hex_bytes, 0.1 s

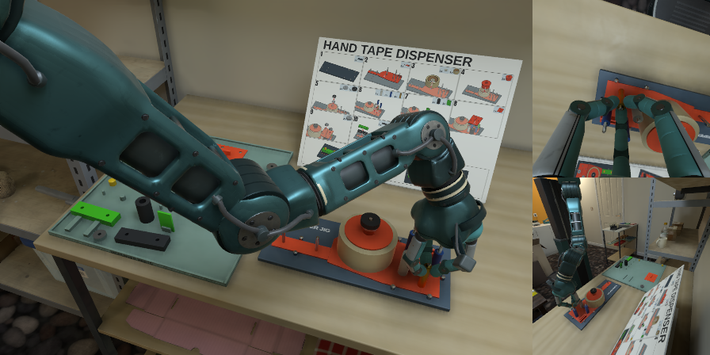R 262 547 439, 0 100 2, -82 -1 58, 7, tips 0 -12 152, 11 6 152, -9 5 152. Base. Camera 614, -1 63 78, 100 1 0

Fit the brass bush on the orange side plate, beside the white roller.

800800800800800800FFF8007C082783F83F8317C084D833800800800
